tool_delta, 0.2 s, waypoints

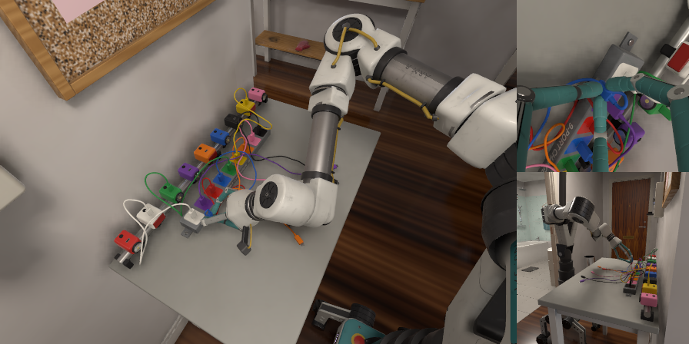R -143 632 358, -59 74 32, -65 -67 36, 7, tips 0 -7 198, 11 4 199, -11 2 199. Base. Camera 681, -3 79 62, 100 4 0

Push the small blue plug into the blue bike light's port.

R500500502500500500493t500501500i492498498m508499498 B500500500
